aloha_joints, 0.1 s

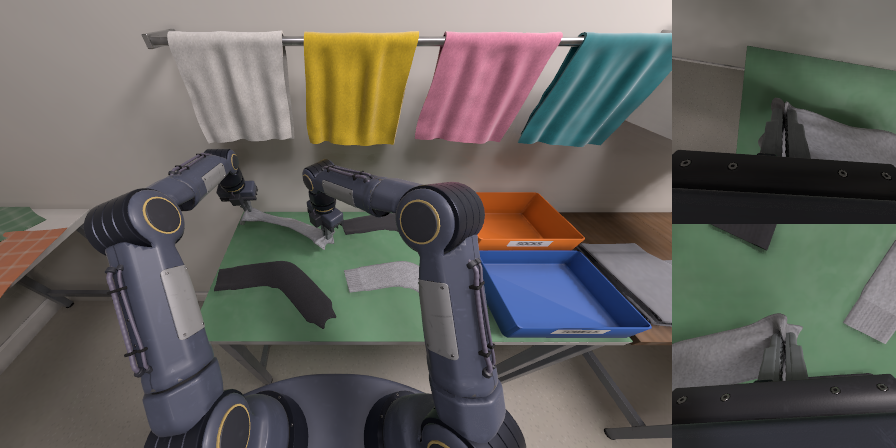R joints -32 51 -1 67 -21 73 87, 534 29 93, 5 -5 -100, -74 -67 0, 3. L joints 5 44 -1 56 -21 63 3, 660 318 93, 26 2 -97, 7 -100 0, 3. Torso joints 386. Base. Head 0 45. Camera 55 2 622, 70 0 -71, 0 -100 0
[0.092, 0.775, -0.010, 0.985, -0.361, 1.097, 0.046, 0.03, -0.554, 0.892, -0.016, 1.161, -0.369, 1.277, 1.516, 0.03, 0.386, 0.000, 0.000, 0.000, 0.001, 0.786]

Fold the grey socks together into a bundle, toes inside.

[0.055, 0.703, -0.013, 1.029, -0.364, 1.142, 0.072, 0.01, -0.571, 0.807, -0.007, 1.209, -0.374, 1.326, 1.516, 0.00, 0.385, 0.000, 0.000, 0.000, 0.002, 0.786]
